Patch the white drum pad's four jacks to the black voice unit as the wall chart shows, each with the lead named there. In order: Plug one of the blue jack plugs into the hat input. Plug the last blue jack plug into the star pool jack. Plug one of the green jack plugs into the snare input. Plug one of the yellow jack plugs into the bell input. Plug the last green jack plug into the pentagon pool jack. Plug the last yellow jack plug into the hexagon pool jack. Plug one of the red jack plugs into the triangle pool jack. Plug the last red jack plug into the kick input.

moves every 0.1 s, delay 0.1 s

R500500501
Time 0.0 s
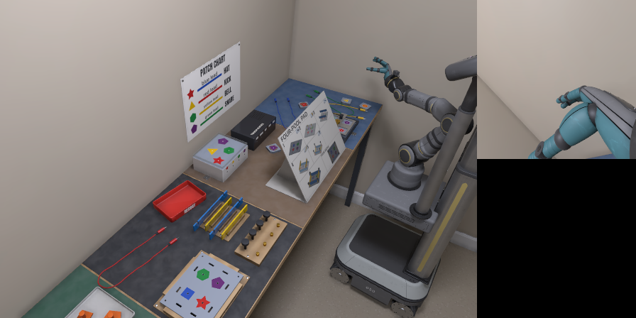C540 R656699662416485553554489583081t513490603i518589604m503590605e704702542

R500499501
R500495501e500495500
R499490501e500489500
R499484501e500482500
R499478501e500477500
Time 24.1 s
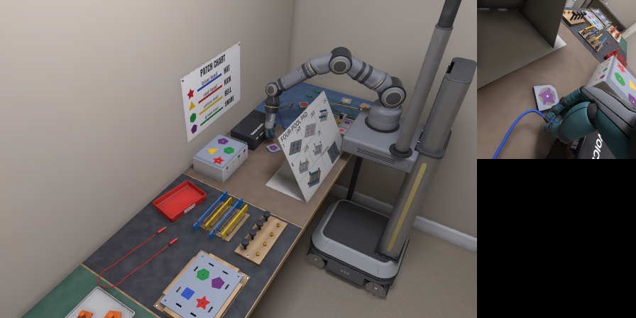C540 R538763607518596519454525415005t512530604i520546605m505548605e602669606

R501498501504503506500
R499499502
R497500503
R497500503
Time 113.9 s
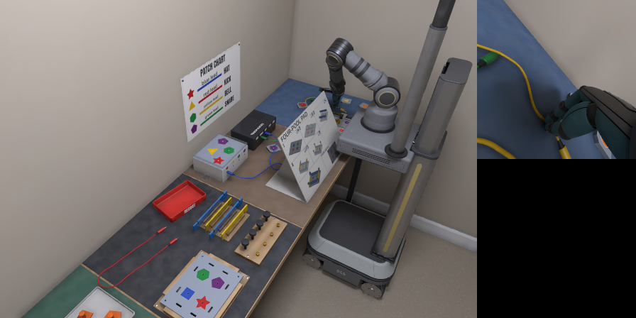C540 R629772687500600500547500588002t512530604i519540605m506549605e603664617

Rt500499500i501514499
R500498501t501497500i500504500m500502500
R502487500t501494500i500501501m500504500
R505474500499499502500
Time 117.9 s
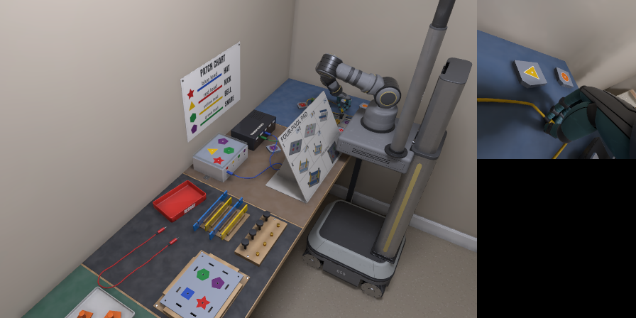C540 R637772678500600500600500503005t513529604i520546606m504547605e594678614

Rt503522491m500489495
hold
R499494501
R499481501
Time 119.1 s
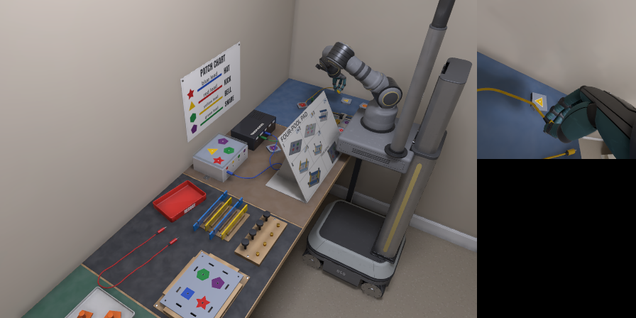C540 R627745686501600499587500550005t513529604i520546606m504547605e600662603

R472471524499458499500
R473471524499458499500
R472472524499459499500
R473472524499459500500
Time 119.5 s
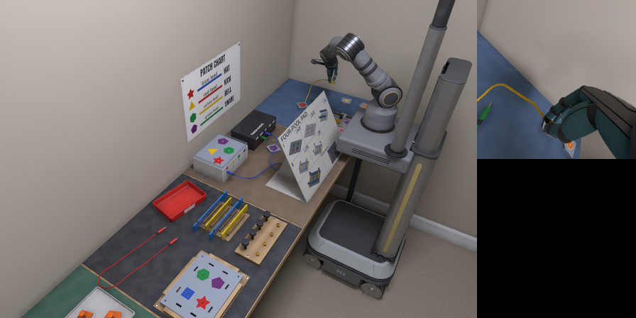C540 R618736694503600498555500584005t513529604i520546606m504547605e608653602

R472473523498459500500
R473473521498459500500
R472474517498459500500
R472476512498458500500
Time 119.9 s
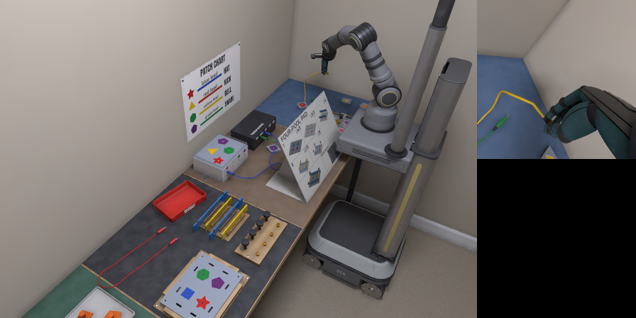C540 R609728700505600497513502599005t513529604i520546606m504547605e620645607

R472479506498458501500
R472481500498458501500
R471485492497459501500
R471490483497459501500
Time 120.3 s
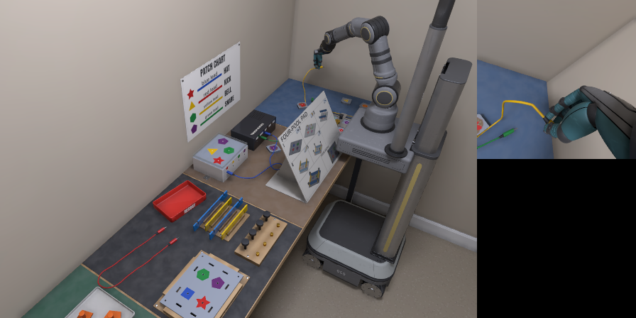C540 R600721702507600497467505594005t513529604i520546606m504547605e632640613

R470496473496459502500
R470502464495458502500
R469507455495458502500
R469509450494458502500
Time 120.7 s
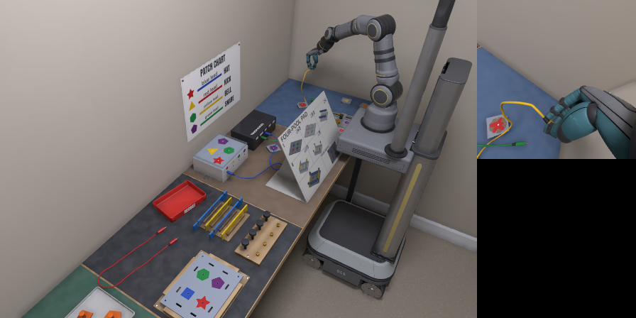C540 R591720694507600496429508570005t513529604i520546606m504547605e638639615

R469511446494458502500
R469512445494459502500
R469513445494459503500
R469513444494459503500
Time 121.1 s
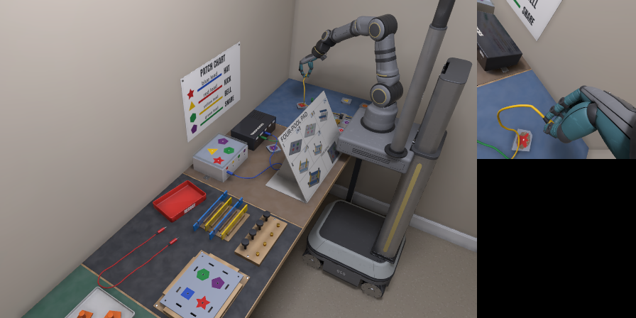C540 R583723679508600495407509537005t513529604i520546606m504547605e640638615

R470515445494459504500
R471517445495458505500
R473520447497459507500
R475522448499459509500
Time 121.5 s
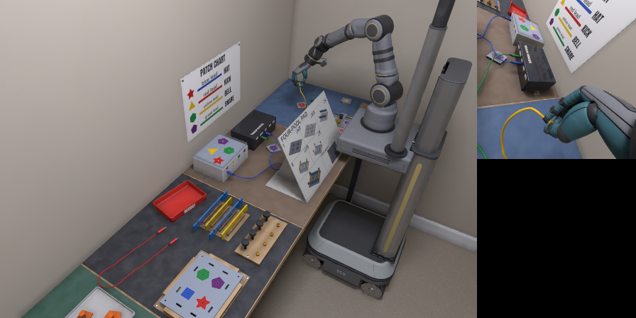C540 R572728660507600494401506486004t513529604i520545606m504547605e637640617

R477526450501460512500
R480529451503461514500
R482532454506462515500
R484534455509463516500
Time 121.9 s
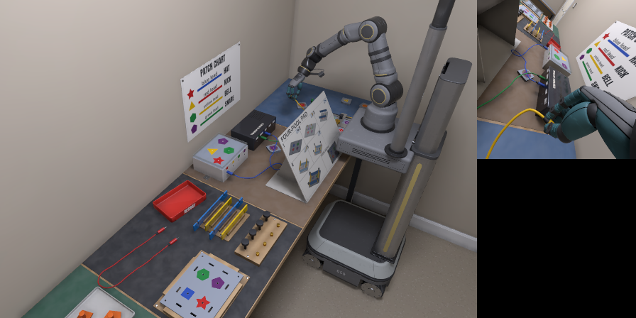C540 R564736644497600496417495445004t513529604i520545606m504547605e633643621

R485536457511464517500
R486537457513465517500
R486536459514467516500e483514509
R488533462514470515500e483514507
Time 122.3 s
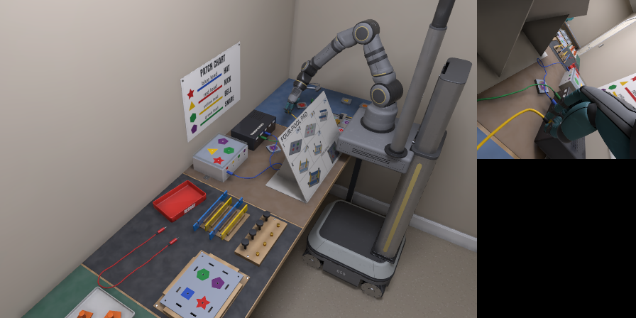C540 R559748630479598503446491416004t513529604i520545606m504547605e628647625

R490526470512476512500
R495516482508485507500
hold
hold
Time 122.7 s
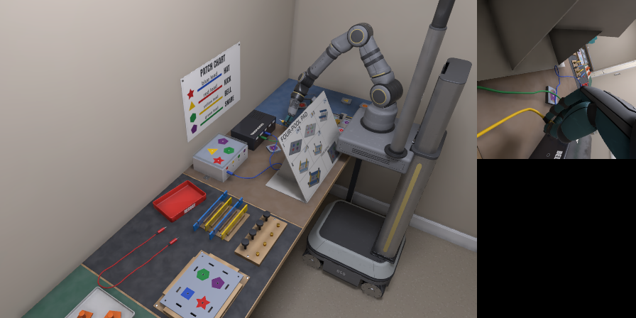C540 R556756621466594508469497405004t513529604i520545606m504547605e624650627

hold
hold
R498502501500503494500
R497505501501506487500
R495508500502509481500
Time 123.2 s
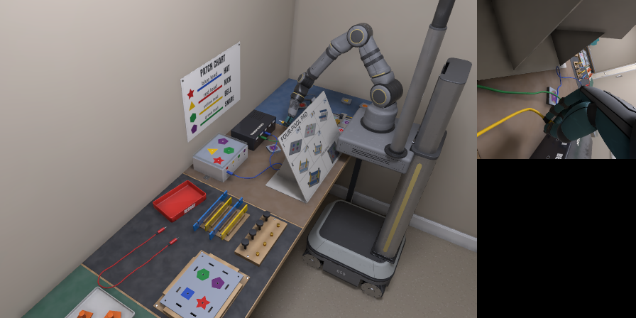C540 R556756621466594509470498405004t513529604i520545606m504547605e623651627

R495509499503510479500
R495509499503510479500
R495509500504510479500
R494509501504510479500
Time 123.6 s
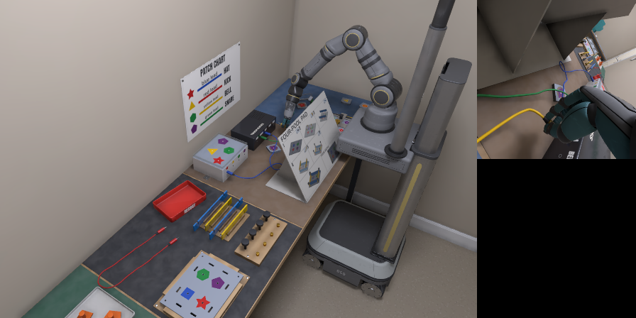C540 R555759621488598513461508408004t513529604i520545606m504547605e617652622

R492510502505510479500
R488508505504509483500
R486506508504506488500
R488503507502504493500
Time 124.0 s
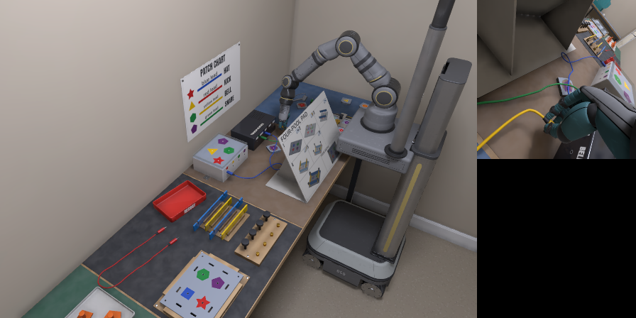C540 R553762621512598518455521413004t513529604i520545606m504547605e609656617

R493501505
hold
hold
hold
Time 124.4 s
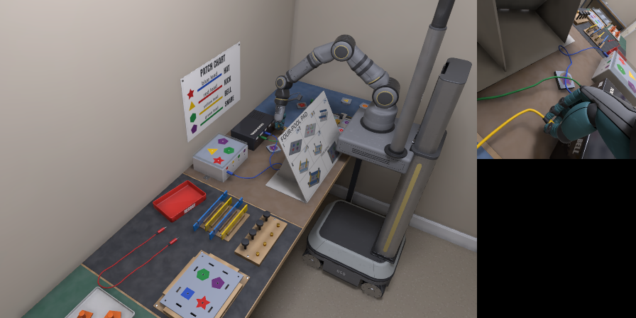C540 R550763623519596519454525415004t513529604i520545606m504547605e606660616

R499499501
R498499502501499501500
R497499503
R497499503
R497499503500500500500
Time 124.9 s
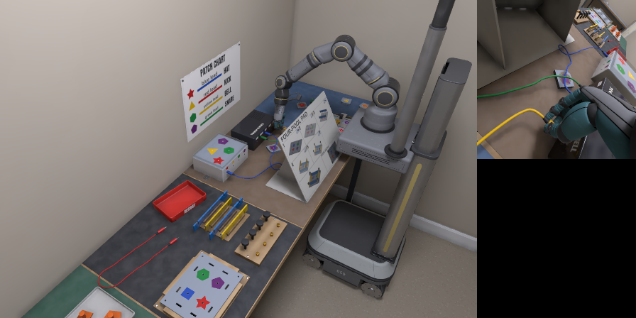C540 R549763624518596520454526415004t513529604i520545606m504547605e606660616

R497499503
R496499503
hold
R498500502
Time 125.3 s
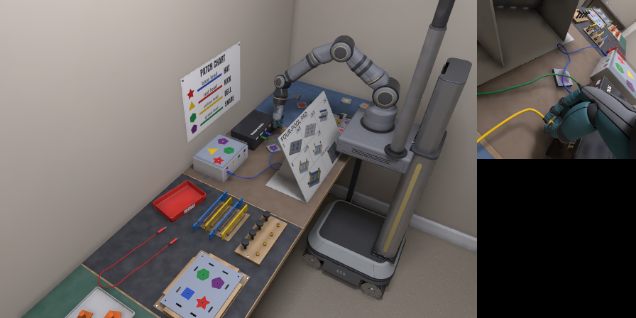C540 R548762624518596520454526415004t513529604i520545606m504547605e605661616

hold
hold
hold
R497499503
R495499504
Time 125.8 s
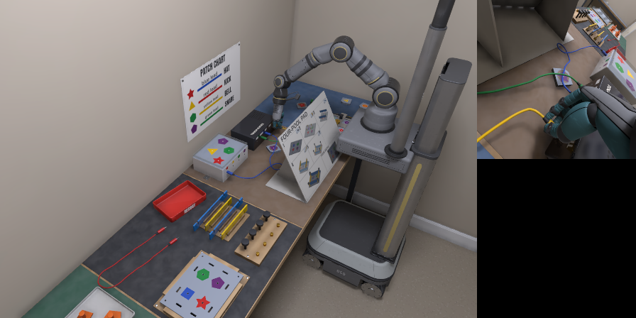C540 R548763625518596520454526415004t513529604i520545606m504547605e605661616

R494499506
R493499507
R493499507
R492499508
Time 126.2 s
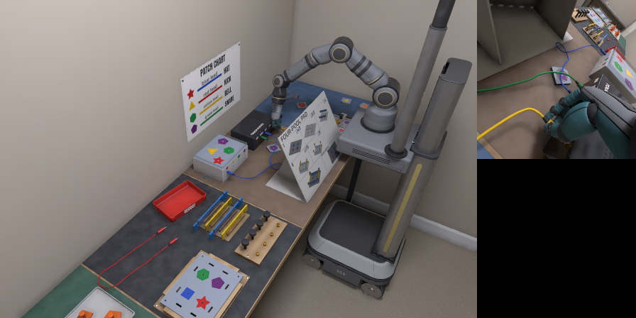C540 R547763625518596519454526415004t513529604i521546606m504547606e604662617

R492499508t501522491i496487495m500488494
R492499509
Ri496485493
hold
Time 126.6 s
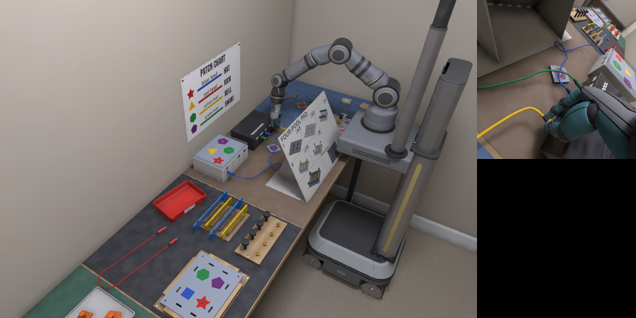C540 R545762626518596519455526415004t514531604i519547607m503548606e603664617

hold
hold
R499499502
R503499498
R503499498
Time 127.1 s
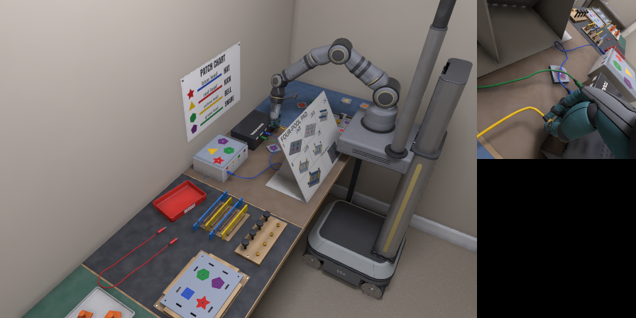C540 R545762626518596519455526415004t514531604i519547606m503548606e603664617

hold
R502500499t503522491i498486495
hold
hold
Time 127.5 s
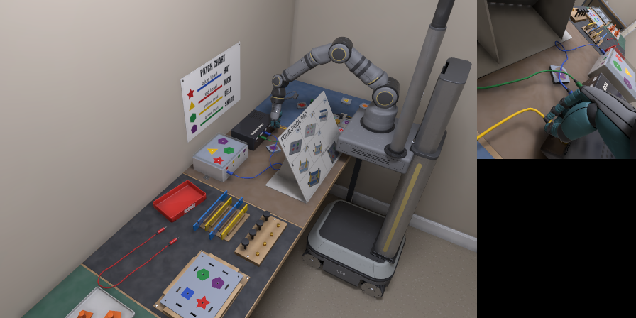C540 R546762626518596520454526415004t512530604i519546606m502547606e604662617

hold
R501499501t502512496i499493498m502494497
R500499501t500501500i500501500m500501500
Rt500499500
Rt500499500i499502500m499501500
Rt500498500i499502500m499502500
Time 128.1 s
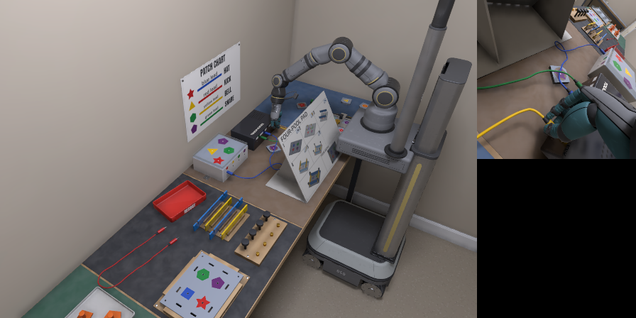C540 R546762626518596520454526415007t512528605i519547607m503549606e604662617

Ri499503500m499503500
Rt500497499
R500500501m500501500
R501490501t500496499i501506499m501503499
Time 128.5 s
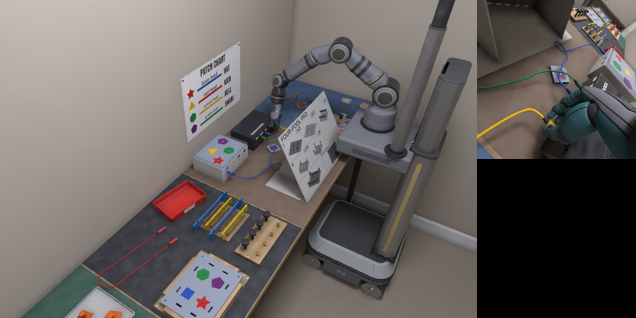C540 R546762626518596520454526415013t512526604i518550607m501552606e604663617

R504474500t501497500i501506499m502504499
R510458506501503503500
R518449517502507506500i501502500m502503500
R526453532502513510500m502501500
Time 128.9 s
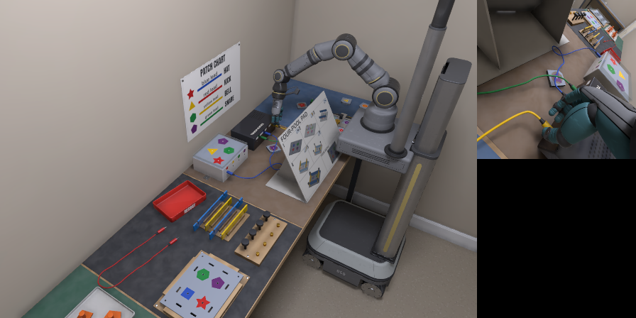C540 R547754627517597520453526416020t513523604i519556606m503555605e607659616

R531463546503517513500e541467501
R534476556503520515500m501500500
R534486561503521517500
R536493563502523517500
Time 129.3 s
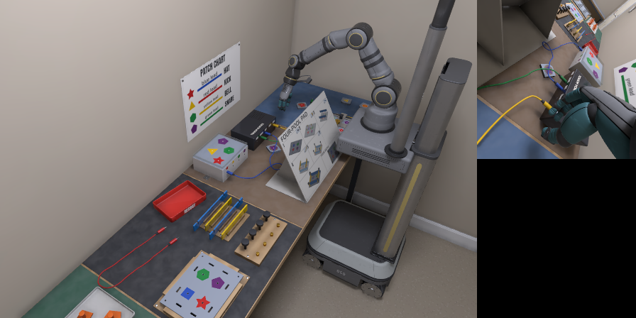C540 R556743641506598521435520427021t513522604i520556606m505556605e620647616

R537497564502524517500
R539500563501526516500
R541503562500528515500
R543507559499530513500
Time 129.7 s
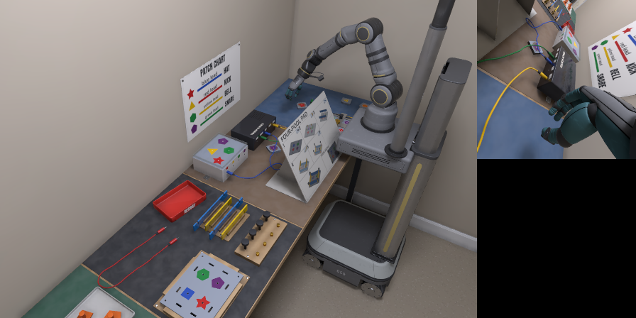C540 R567742661493597522415506447021t513522604i520556606m505556605e630644621

R545511557498531512500
R547514554497532510500
R548516552496533509500
R549517550496534509500e511509519
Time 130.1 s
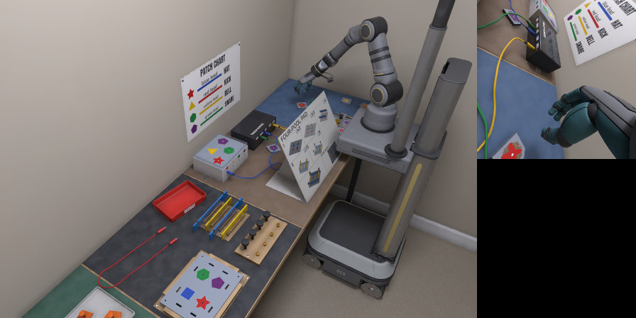C540 R581745679488597523402493479021t513522604i520556606m505556605e636645627

R549517549496535509500
R546516546496533508500
R542515541497530507500
R532512531497522505500
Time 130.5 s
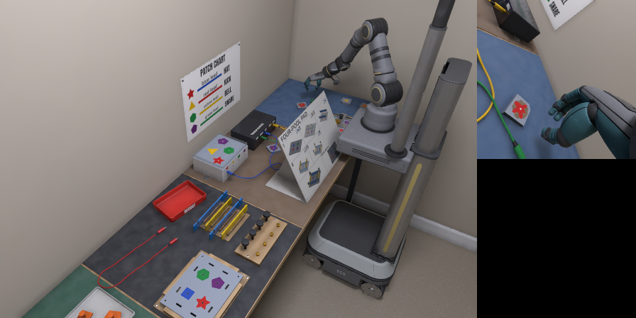C540 R595750693487597522402484512021t513522604i520556606m505556605e639648634

R519507519499514503500
hold
R502501503500502500500
hold
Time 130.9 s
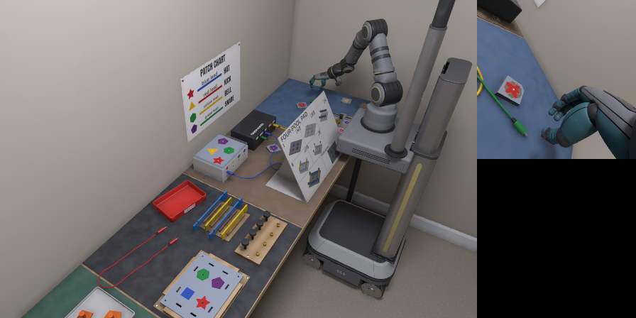C540 R603753701487597523407480532021t513522604i520556606m505556605e641650637

hold
hold
R495512498494500497500i500499500
R490525496488500493500
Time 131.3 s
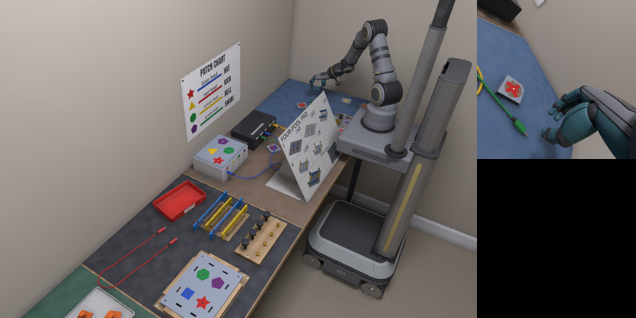C540 R603753701488597522407481532021t513522604i520556606m505556605e641650638

R486538494483500491500
R486544494482501490500
R490541495486501492500
R494534497
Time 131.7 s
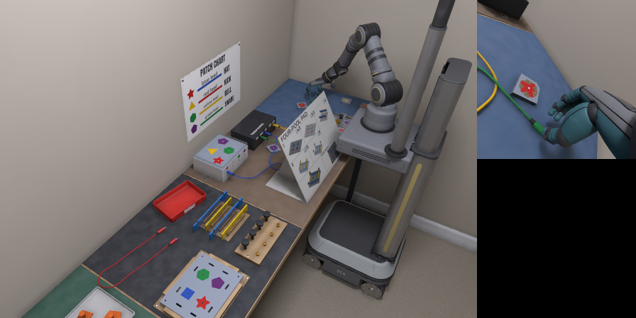C540 R599765699497600505406495534021t513522604i520555606m505556605e637656642

R497522499
hold
R499504500
Rt500502500i500496500m500497500
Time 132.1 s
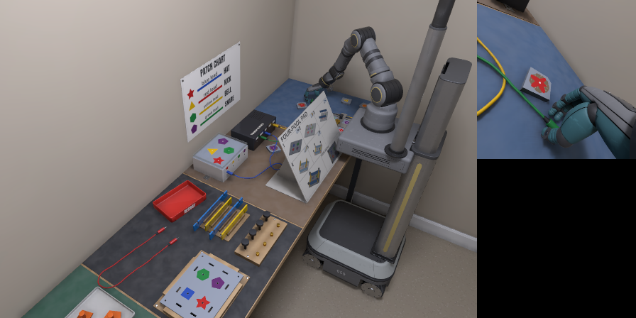C540 R598772698500600500406500535020t513522604i520555606m505556605e633662646

Rt500504500i500494500m500495500
Rm500495500
Rt500504500i500493499m500495500
Rt500503500i500492499m500495500
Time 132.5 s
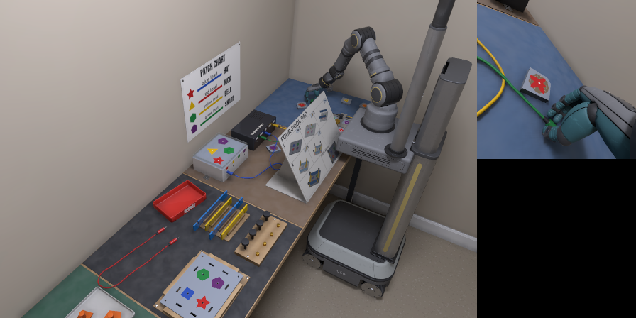C540 R598772698500600501406499535013t513526604i520552606m505551605e633662646

Rt500503500i500493499m500495500
Rt500499501i500494500m500499500
Rt500504499i499497499m500498499
Rt501514495i498495497m500494496
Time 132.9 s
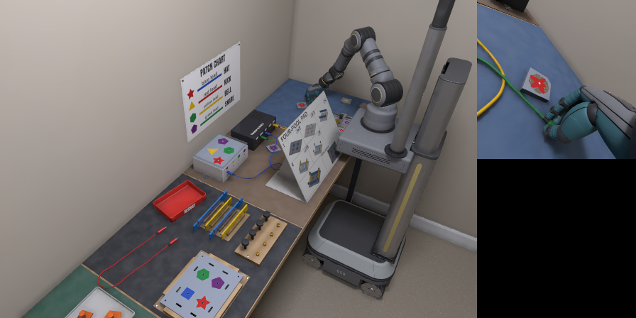C540 R598772698500600501406499535008t513526605i520546606m505548606e633662646

Rt502522491i498491495m499490495
Rt503522491i498490494m499490495
Rt502522491i497488494m499489495
Ri497488495
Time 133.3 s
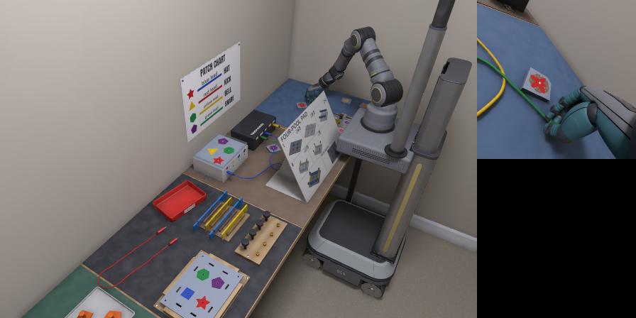C540 R598772698500600501406500535005t513529604i521546605m505547605e633662646

hold
hold
hold
R501489499
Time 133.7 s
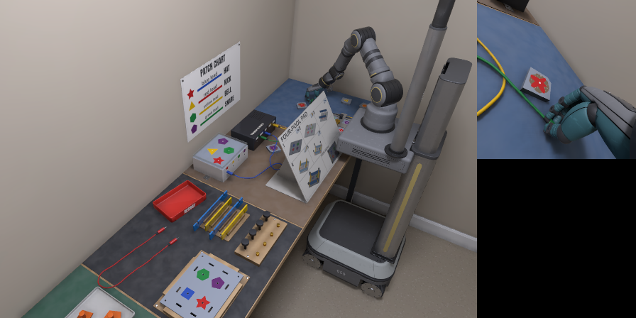C540 R598772698500600501406500535005t513529604i521545605m506547605e633662646

R501475498
R499456495500498500500
R497444491500496501500
R494438483501492502500
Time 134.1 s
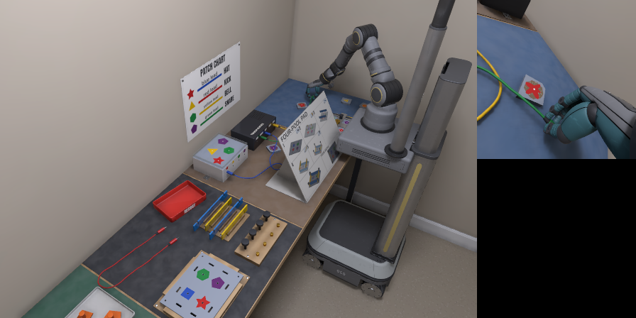C540 R598763697500600501406500534005t513529604i521545605m506547605e634658643

R490437476502488503500
R485441467504482503500
R481446460505477504500
R478453454506473505500
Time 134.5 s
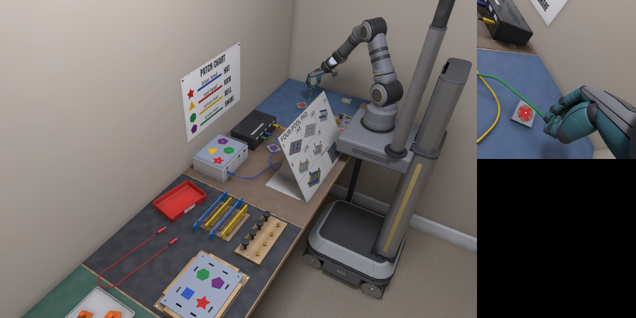C540 R595744689496600504402496521005t513529604i521545605m506547605e637647631

R476460451507470505500
R474467449508469504500
R472472447508469504500
R471477445507469503500
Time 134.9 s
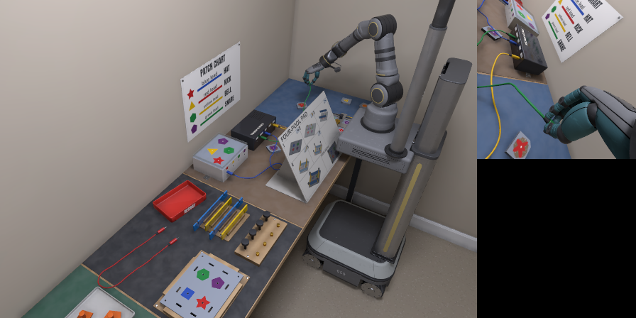C540 R587731674489599510401490489005t513529604i521545605m506547605e641640620

R470481444507468502500
R468487443506468502500
R467492442505468501500
R465499441504468500500
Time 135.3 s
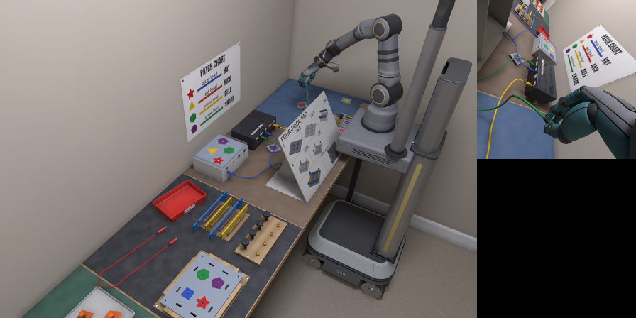C540 R577725656483598513411490455005t513529604i521545605m506547605e643637612

R465504441503469500500
R464508441502469500500
R464511441502470500500
R464512440502470500500
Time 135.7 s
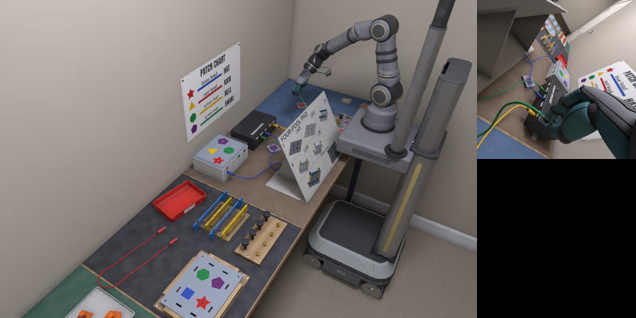C540 R566727637479597510432493427005t513529604i521545605m506547605e640637611

R464512441502471500500
R467511445502473500500
R471510453502476500500
R481507468501484501500
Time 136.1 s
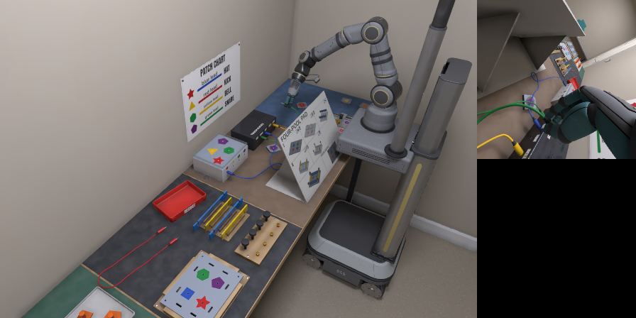C540 R555730618477597506458495409005t513529604i521545605m506547605e632640613

R490503483500491501500
hold
hold
R500500500
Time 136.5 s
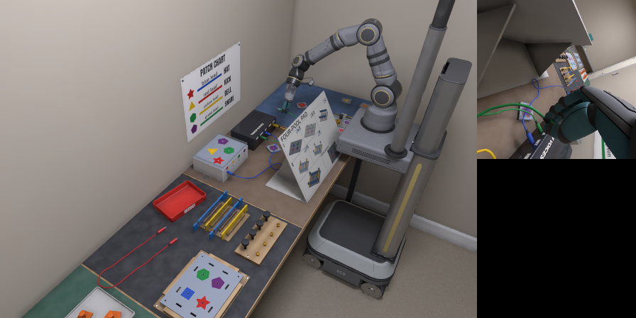C540 R551732612476597504468496405005t513529604i521545605m506547605e628642613

hold
B500503500
B500513500
B500526499
B501540499
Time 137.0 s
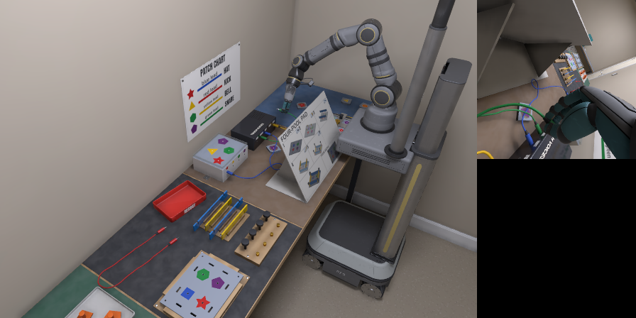C540 R551732612476597503468495405005t513529604i521545605m506547605e626642612

B501551499
B501559499
B501563499
B501563499
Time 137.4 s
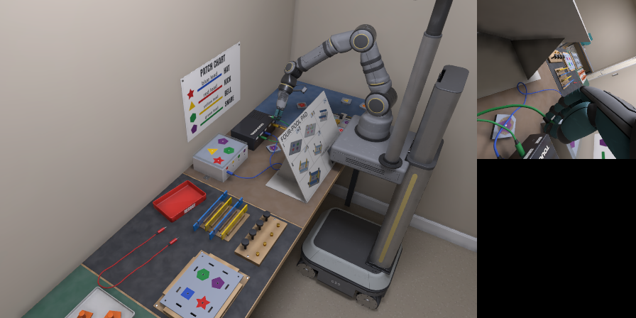C540 R539732594476597503468495405005t513529604i521545605m506547605e616642595

B501560499
B501554499
B501545499
B501533500
